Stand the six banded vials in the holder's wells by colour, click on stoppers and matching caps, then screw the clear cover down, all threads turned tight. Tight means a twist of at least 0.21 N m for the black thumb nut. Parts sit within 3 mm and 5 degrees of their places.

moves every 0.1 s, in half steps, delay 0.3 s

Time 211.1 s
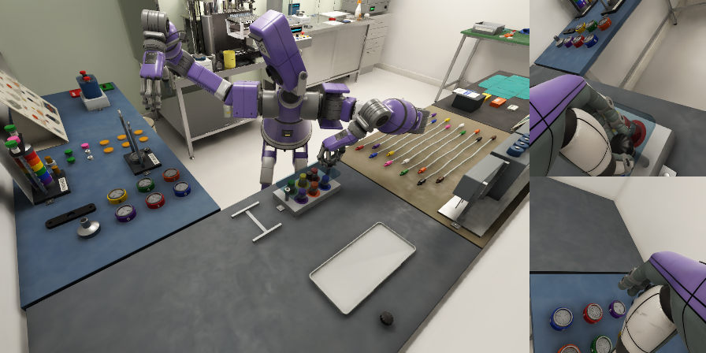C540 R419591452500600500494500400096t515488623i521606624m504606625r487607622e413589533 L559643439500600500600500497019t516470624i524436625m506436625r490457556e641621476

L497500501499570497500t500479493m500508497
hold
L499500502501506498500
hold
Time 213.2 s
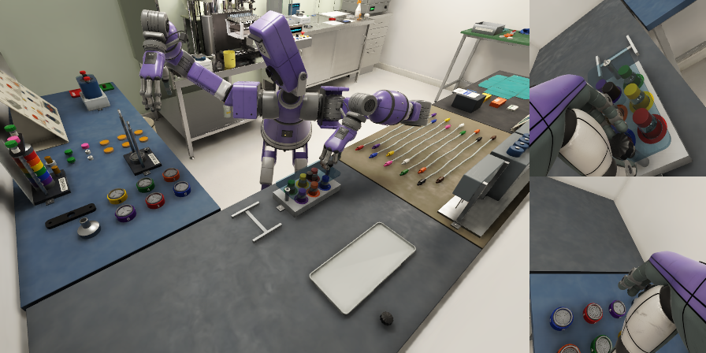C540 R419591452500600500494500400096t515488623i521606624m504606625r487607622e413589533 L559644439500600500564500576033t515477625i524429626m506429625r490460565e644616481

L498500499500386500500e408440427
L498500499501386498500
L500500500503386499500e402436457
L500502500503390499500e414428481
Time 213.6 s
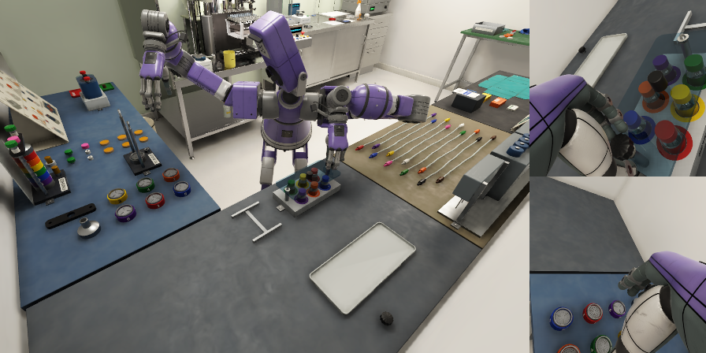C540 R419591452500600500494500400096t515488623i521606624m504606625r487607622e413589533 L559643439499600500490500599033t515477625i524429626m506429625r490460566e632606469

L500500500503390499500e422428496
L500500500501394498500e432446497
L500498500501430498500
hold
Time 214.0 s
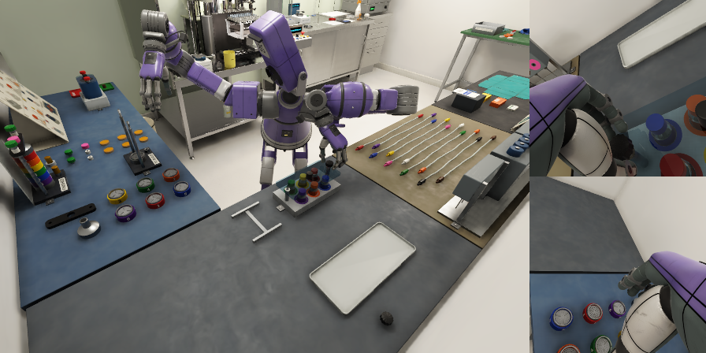C540 R419591451500600500494500400096t515488623i521606624m504606625r487607622e413589533 L559643439499600500421499561033t515477625i524429626m506429625r490460566e614592460

L500500500
hold
hold
hold
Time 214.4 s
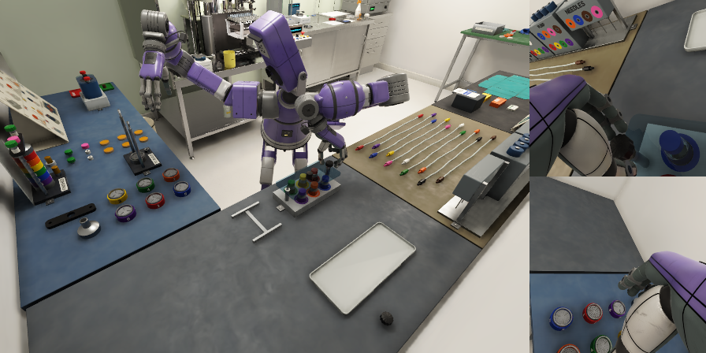C540 R419591451500600500494500400096t515488623i521606624m504606625r487607622e413589533 L559643439500600500401500514033t515477625i524429626m506429625r490460566e605585460

Lt500494500i499506500m500505500
L500500500500502500500
Lt500494500i500506500m500505500
L500500500500504500500t500498500i500502500
L500500500500512500500t500492498i500504499m500503499r500500499
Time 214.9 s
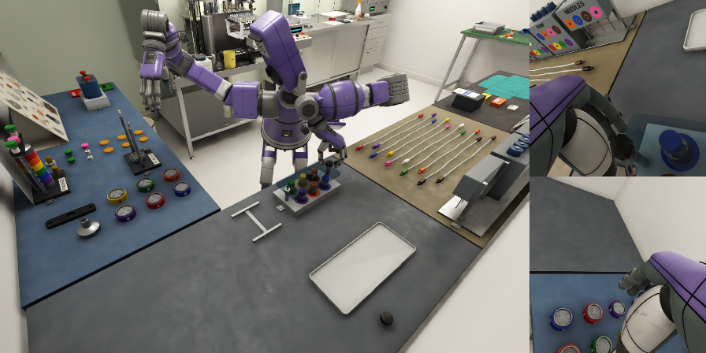C540 R419591452500600500494500400096t515488623i521606624m504606625r487607622e413589533 L559643439500600500401500515030t515476625i524431626m506431625r490460566e604586459

L500502500500526500500t501484495i499508497m500506497r500500497
L502502501500560500500t502479492i498511496m500509496
L502500501500592500500t501480493r500500497e557512524
L502500501499610502500t501480493i498511497m500509497r500500497
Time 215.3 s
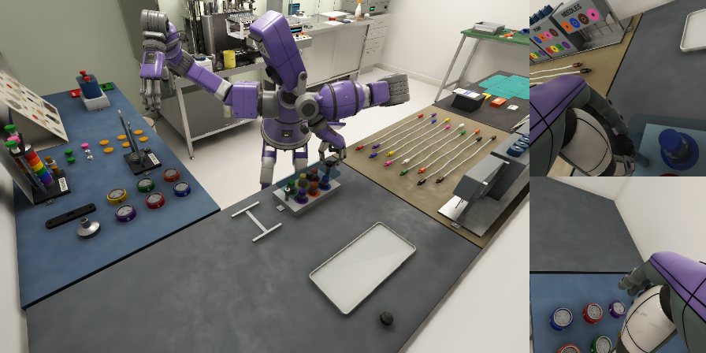C540 R419591451500600500494500400096t515488623i521606624m504606625r487607622e413589533 L559643439500600500402500519022t516472625i524435626m506435625r490460566e605586460

L500500500499614502500e591554531
L500500500500614500500r500500497e598582529
L500500500498614499500e597594539
L502500501500614500500r500499497e593598552
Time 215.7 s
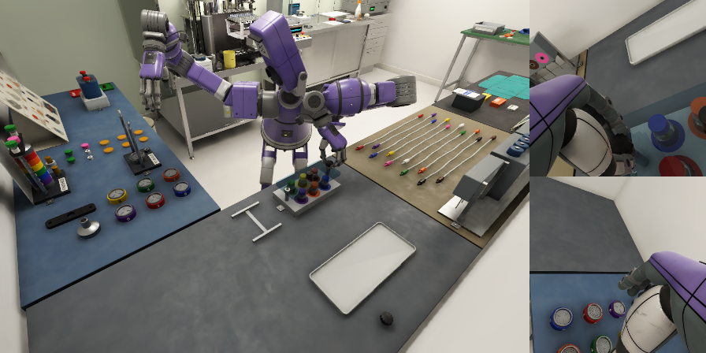C540 R419591452500600500494500400096t515488623i521606624m504606625r487607622e413589533 L559644439500600500429499570019t516470624i523436625m506436624r490460562e615589464

L502500501500616500500
L502500501500616500500
L500500500500616500500r500499499
L501500498500614500500
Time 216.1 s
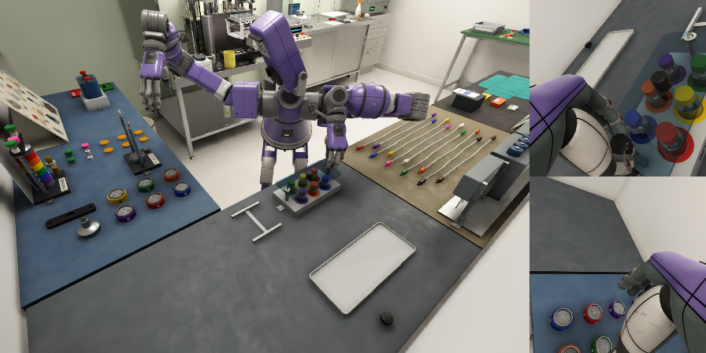C540 R419591451500600500494500400096t515488623i521606624m504606625r487607622e413589533 L559643439500600500504500600019t516470624i523436625m506436625r490459558e635607472

L501500498500614500500e503524499
L501500498500614500500t500480494r499499499
L500500500502616501500e473506452
L500500500502618501500
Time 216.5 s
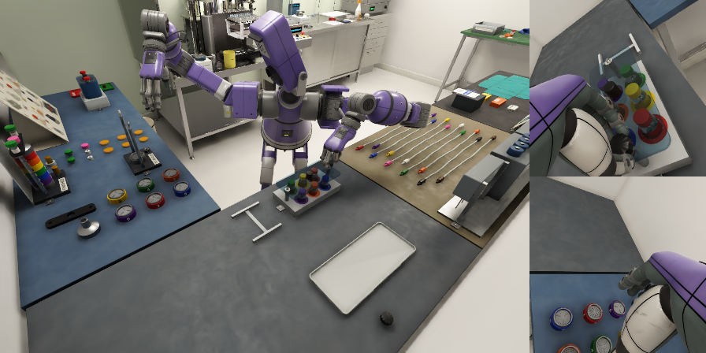C540 R419591452500600500494500400096t515488623i521606624m504606625r487607622e413589533 L559644439501600500583500556019t517470624i523436625m506436625r490458556e644619480

L498500499501616498500
L498500499501616498500e434500423
L498500499501610498500
L498500499501572498500e453494456
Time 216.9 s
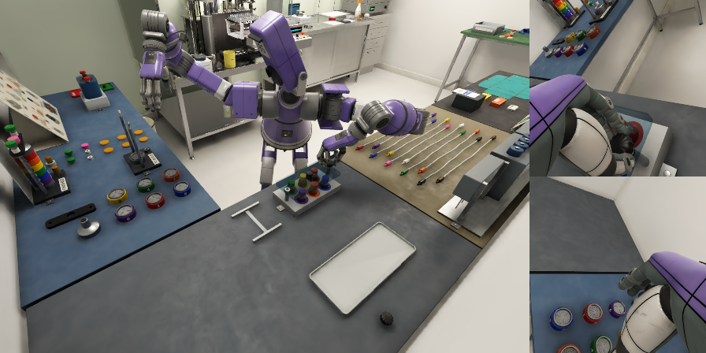C540 R419591451500600500494500400096t515488623i521606624m504606625r487607622e413589533 L560643439500600499599500487019t517470624i523436625m506436625r489457556e639621473

L499500502501530498500
L499500502t498480493
hold
Lt499485495i499508497m500506497
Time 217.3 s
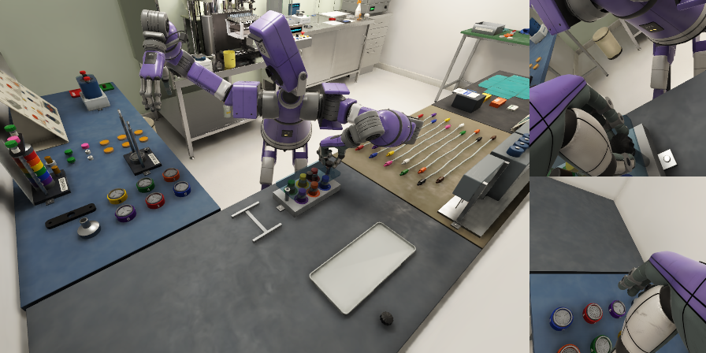C540 R419592451500600500494500400096t515488623i521606624m504606625r487607622e413589533 L559644438499600499567500426019t517470624i524435625m506436625r489457556e627621460

Lt500495499i500503499m500502499
L500500500501496498500t501500500i500499500m500499500
L500500500500476500500t500501500i500498500m500499500
L500500500500450500500t500501500i500498500m500498500
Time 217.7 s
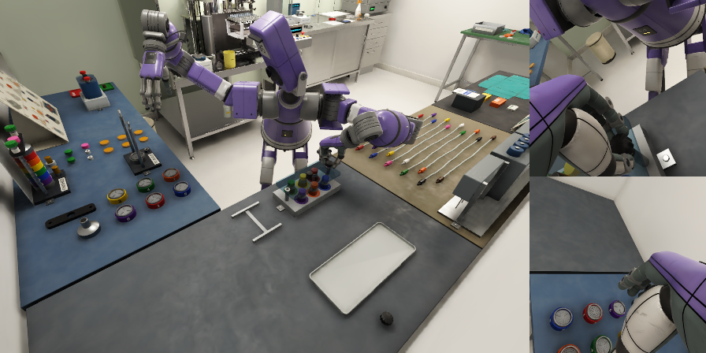C540 R419591451500600500494500400096t515488623i521606624m504606625r487607622e413589533 L559644438499600500565500424019t516470624i523436625m506436625r489457556e626621459

L502500501500422500500t500502500i499498500m500498500e551496552
L502500501500402500500t500505500i499496500m500495500r500501502
L501500503500390500500i500496500r500501505
L499500502499390502500t499503500r501503506e549490572
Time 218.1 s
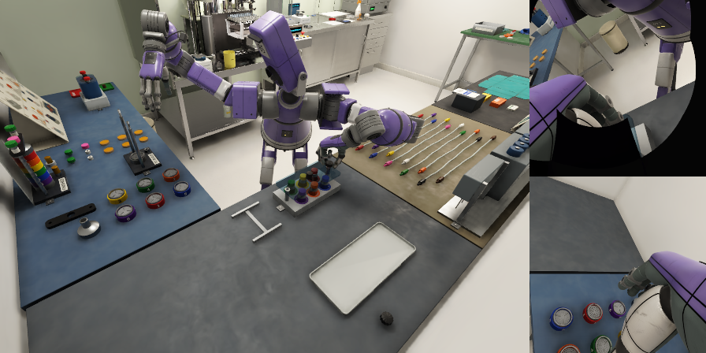C540 R419591451500600500494500400096t515488623i521606624m504606625r487607622e413589533 L559644438500600500578500437024t516473625i524433625m506434625r489457556e630621462

L500500500499388502500r501502506
L500500500499390502500r500501505
L499500502499390502500
L497498501499386502500r500500502e496470501
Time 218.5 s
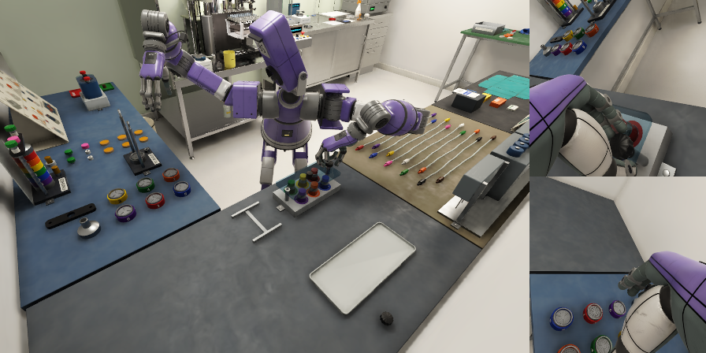C540 R419591451500600500494500400096t515488623i521606624m504606625r487607622e413589533 L559644439501600500600499507033t516477625i523429625m506429625r490459560e641619476

L498498499499386502500
L498500499500388500500
L498500499502388501500e434456425
L498500499500386500500
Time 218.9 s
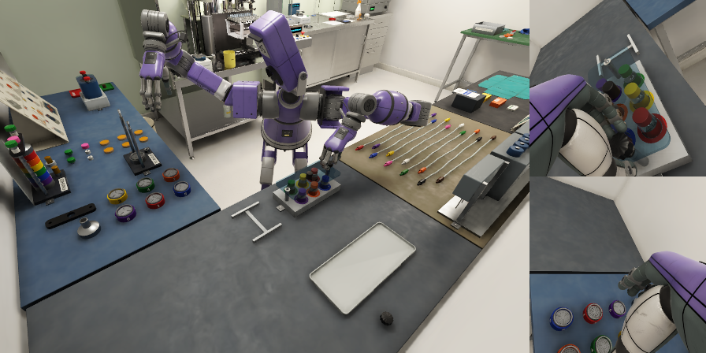C540 R419591452500600500494500400096t515488623i521606624m504606625r487607622e413589533 L559644439501600500564500577034t515478625i524429625m506429625r490460565e644615481

L498500499500388500500e410438432
L500500500501388498500
L500498500501386498500e408432460
L500500500503390499500e414428481
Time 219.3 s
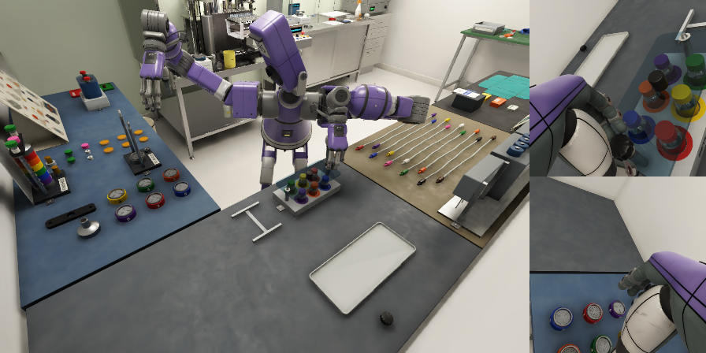C540 R419591451500600500494500400096t515488623i521606624m504606625r487607622e413589533 L559644439499600500488500599034t515478625i524429625m506429625r490460566e632606468

L500500500501386498500e420430494
L500500500500396500500e436452497
L498498499500434500500
L500500500500476500500
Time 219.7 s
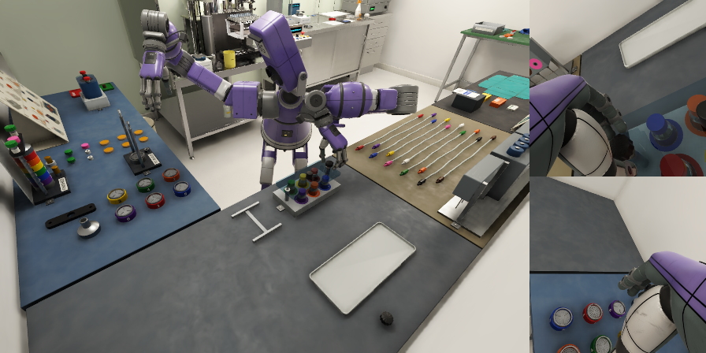C540 R419591451500600500494500400096t515488623i521606624m504606625r487607622e413589533 L559644439499600500420500560034t515478625i524429625m506429625r490460566e613592460

hold
L500500500
Lt500496500i500503500m501502500
L501500498500502500500t500494500i500505500m501504500
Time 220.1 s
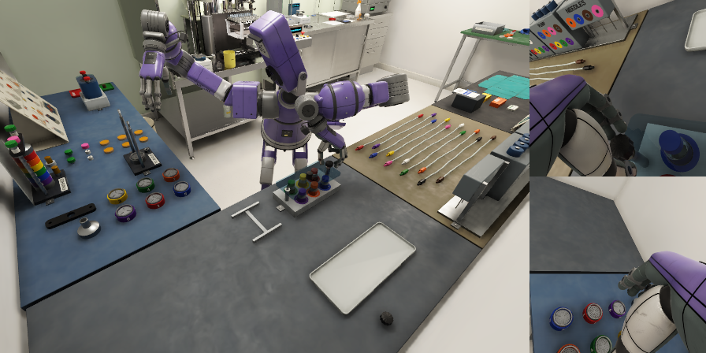C540 R419591451500600500494500400096t515488623i521606624m504606625r487607622e413589533 L559643439500600500401500513034t515478625i524429625m506429625r490460566e604586459

L501500498i500505500m500504500
L500500500500502500500t500495500i500505500m500504500
L500500500500504500500t500500499i500504500m500504501
L500500500500512500500t500499499i500501500m500502500
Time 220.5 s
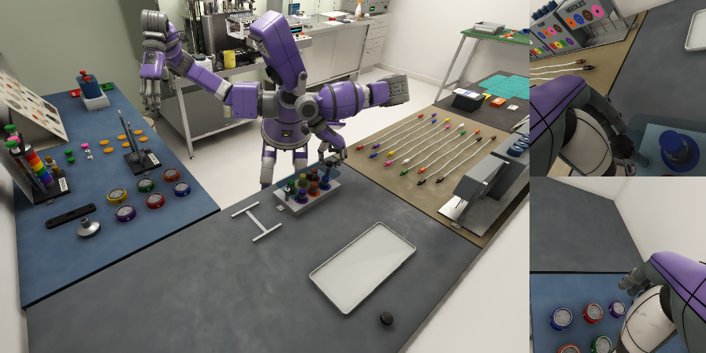C540 R419591451500600500494500400096t515488623i521606624m504606625r487607622e413589533 L559643439500600500401500514028t515475625i524432625m507431625r490460566e605586459

L500500500500526500500t501490498i499503499m500502499r500500499
L500500500502560501500t501482495i499507497m499505497r500500497e529504513
L500500500502594501500t501480494i499508497m499507497
L502500501500612500500t500486496i499507498m500505498r500500497
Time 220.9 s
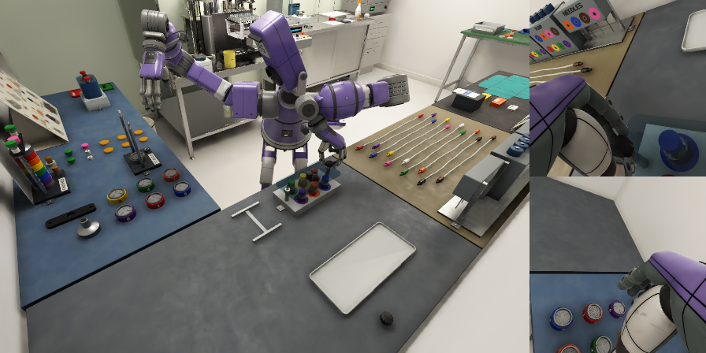C540 R419591451500600500494500400096t515488623i521606624m504606625r487607622e413589533 L559643438500600500402500518024t515474624i524435626m506435626r490460566e605586459

L502500501499614502500t500484495i499508498m500506497r500500497e590552533
L502500501499616502500t500482495m500507498e598578535
L502500501499614502500t501480494i499510497m500508497r500499497e598594541
L502500501500614500500e589598549
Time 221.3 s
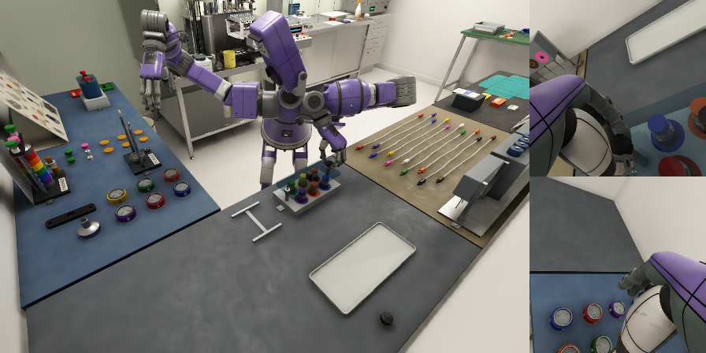C540 R419591452500600500494500400096t515488623i521606624m504606625r487607622e413589533 L559644439500600501429499570020t516471624i524436625m506435625r490460562e615589463

L503500499500616500500r500499497
L503500499499616502500t500481494
L503500499499614502500
L501500498499614502500i498510497r500499499
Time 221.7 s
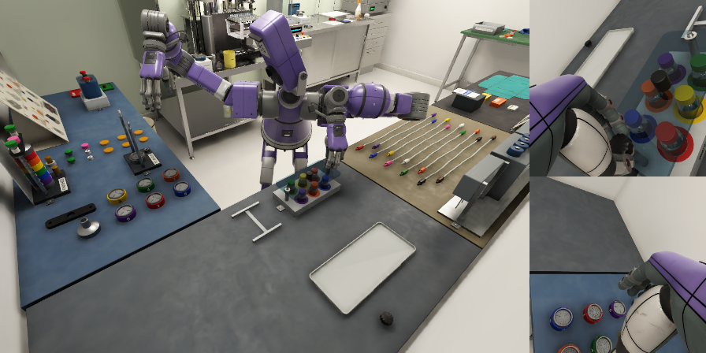C540 R419591452500600500494500400096t515488623i521606624m504606625r487607622e413589533 L559644439500600501503499600019t516470624i524436625m506435625r490459559e635607471

L501500496501614503500
L501500496501614503500e488516471
L499500497502618501500
L499500497502618501500e456506434
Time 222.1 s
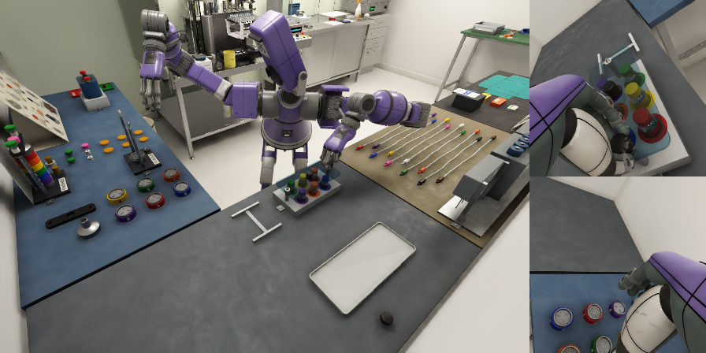C540 R419591452500600500494500400096t515488623i521606624m504606625r487607622e413589533 L559644439501600500577499564019t516470624i524436625m506435625r490459557e644618481

L499500497504616501500
L500500500502618501500t495482494r500499499e432500422
L499500502502610501500e430492430
L499500502500570500500t491482494i498512496
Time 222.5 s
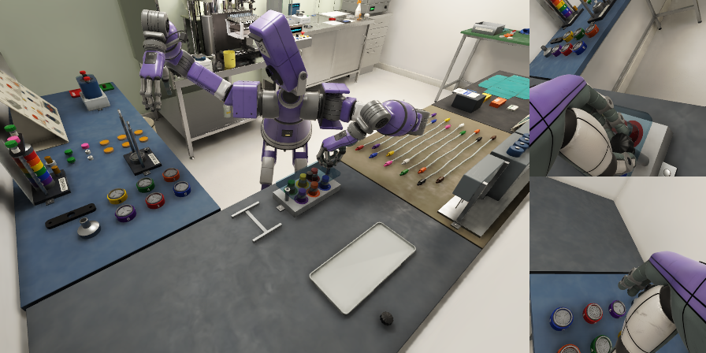C540 R419591451500600500494500400096t515488623i521606624m504606625r487607622e413589533 L560644438501600499599499487019t519470624i524435625m506436625r490458556e639621472

L499498502500528500500
Lt488482493
L500500500
Lt495486496i499508498m501506498
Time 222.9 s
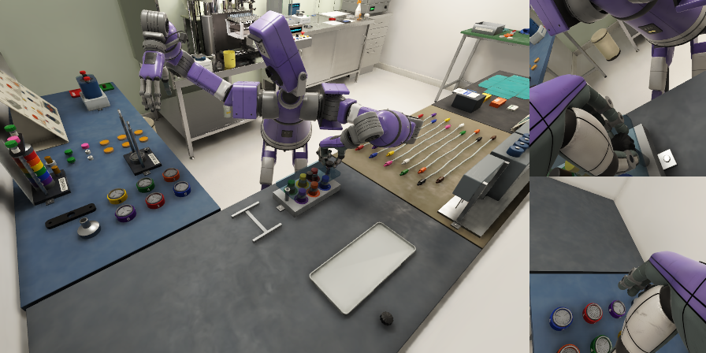C540 R419592451500600500494500400096t515488623i521606624m504606625r487607622e413589533 L559644438500600500567500425018t522469624i523434625m505437624r490457555e627620459

Lt499495499i500503499m500502499
L500502500500496500500t501500500i500499500m499500500
L500502500500476500500t501501500i500498500m500499500
L500502500500450500500t500502500m500498500
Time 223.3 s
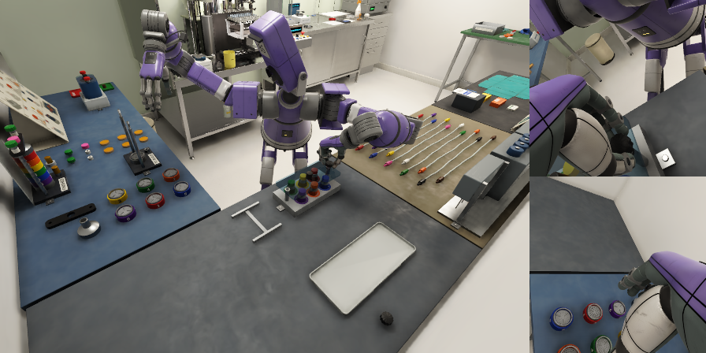C540 R419591452500600500494500400096t515488623i521606624m504606625r487607622e413589533 L559644438500600500565500424019t517470624i523435625m505436625r490457555e626621459

L500502500500418500500t500502500i500498500m500497500e554496555
L502500501500392500500t500505500i500496500m500496500r500501502
L502500501500380500500t498505500i500496500m501497500r500501505
L499500502500380500500t498503500i500498500m501498500r500503506
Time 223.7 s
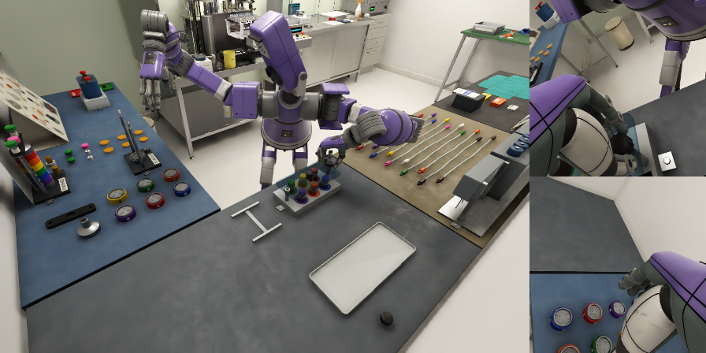C540 R419591451500600500494500400096t515488623i521606624m504606625r487607622e413589533 L559644438500600500582500442024t518473625i524433625m505434625r490457555e629621462

L499500502499382502500t498501500r500502506e537484564
L499498502499386502500m501499500r500501505
L499498502499388502500t499500500r500500504
L498500499500390500500
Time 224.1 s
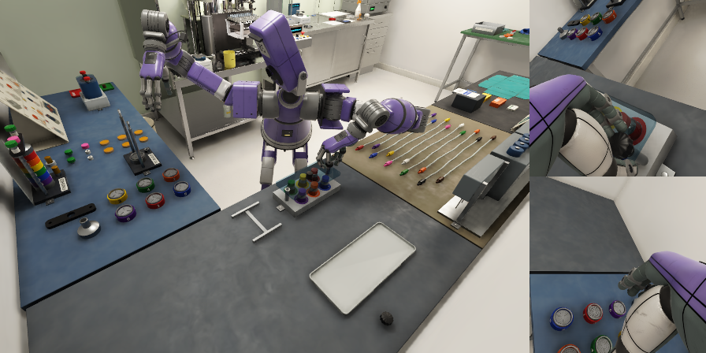C540 R419591451500600500494500400096t515488623i521606624m504606625r487607622e413589533 L559644438501600501597499523032t517477624i524429625m506430625r490459561e641620476

L498500499500390500500
L498500499500386500500
L498500499500382500500
L498500499500380500500
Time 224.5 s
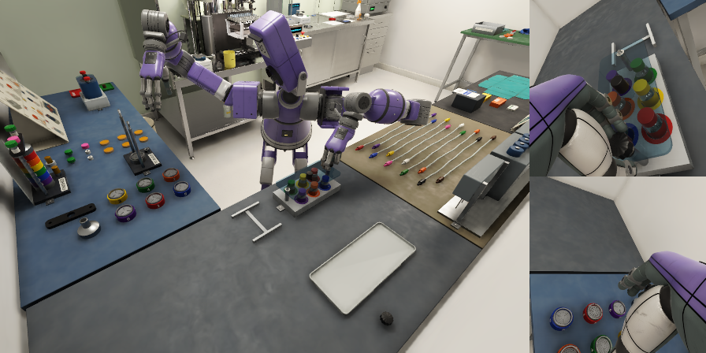C540 R419591452500600500494500400096t515488623i521606624m504606625r487607622e413589533 L559644439500600501550499587033t516477625i524429625m507429625r490460566e643615481

L501498498499404497500e420446441
L501498498499450497500
hold
hold
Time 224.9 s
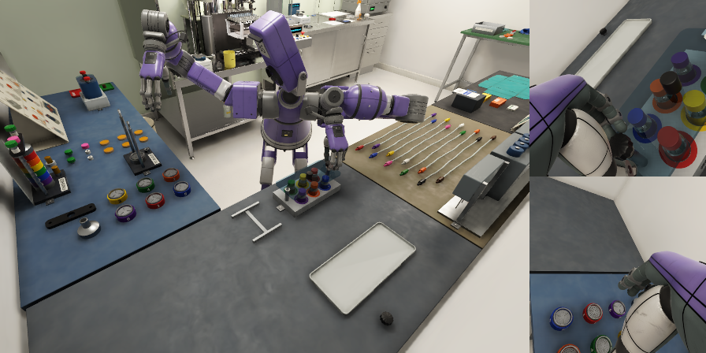C540 R419591451500600500494500400096t515488623i521606624m504606625r487607622e413589533 L559644439499600500469500595033t515477625i524429625m507429625r490460566e629605466

hold
L499502502503500499500t500494500i500505500m500505500
L499502502503502499500i500510500m500509500
Li500505500m500504500
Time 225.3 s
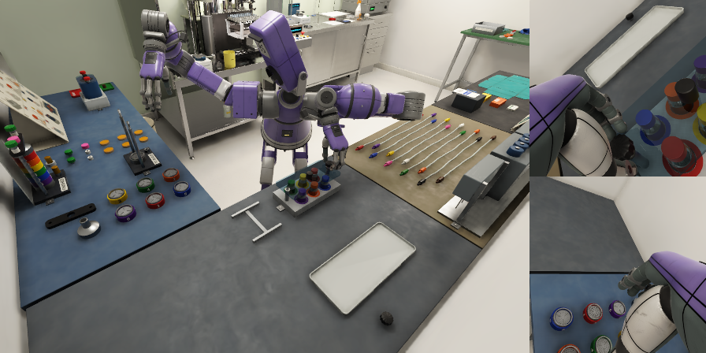C540 R419591452500600500494500400096t515488623i521606624m504606625r487607622e413589533 L559644438500600500457500590033t515477625i524429625m507429625r490460566e624601463

L500500500500504500500i500502500m500504500
L500500500500512500500t501488496i499505498m499504498r500500499
L500500500500522500500t502475492i498512497m499510496r500500497
L502500501500536500500t503467486i498516494m499515493
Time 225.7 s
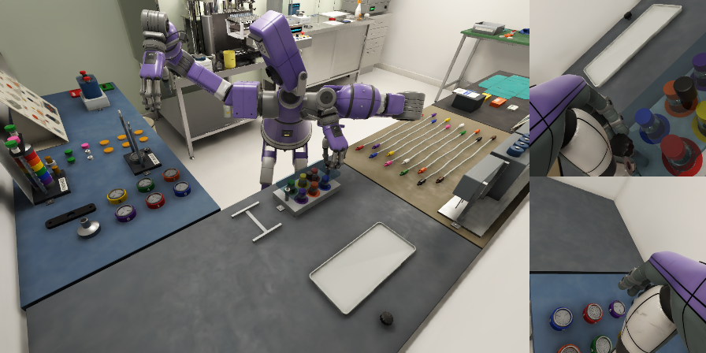C540 R419591451500600500494500400096t515488623i521606624m504606625r487607622e413589533 L559644439500600501458500591023t515473625i524435626m507435625r490460566e624601463

L502500501500548500500i498516494r500500497
L500500500500554500500t501468487i498517494m500514494r500500497
L498498499499556502500i497518494
L498500499501558503500t497469487r500500497e545528544
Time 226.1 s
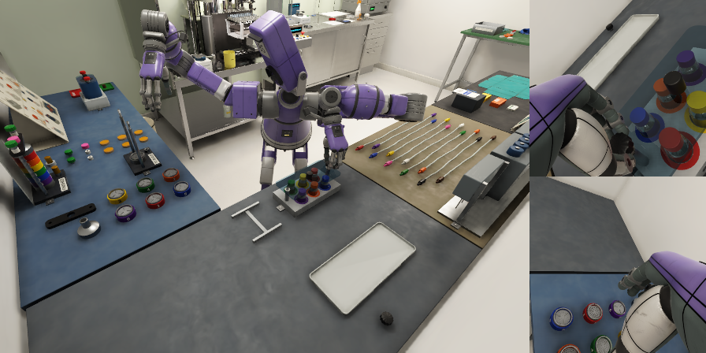C540 R419591452500600500494500400096t515488623i521606624m504606625r487607622e413589533 L559644439501600501477500597018t518470624i524436625m506437624r490460563e628603465

L498500499500556500500
L497498501500542500500t494469487m500511495r500499497
L497500501500530500500t492470487
L496500501501522503500t491471488
